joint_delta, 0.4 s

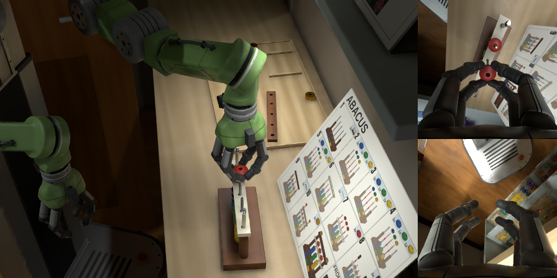R joints -8 -67 34 128 142 115 87, 168 -186 42, 0 0 -100, 46 89 0, 30, tips 18 -23 146, 18 23 147, -18 23 147, -18 -23 147. L joints -32 18 61 30 54 -141 -55, 524 -79 190, 0 0 -100, 78 63 0, 9, tips 19 13 146, 18 -12 145, -18 -7 144, -18 8 145. Torso joints 707. Base. Camera 721 -854 982, -24 71 -66, 96 29 -4

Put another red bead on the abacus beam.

R500500500500500500500501t500499500i500501500m500501500r500499500 L499499481511487517483491t498489495i502516492m502505498r502493497 B500500500
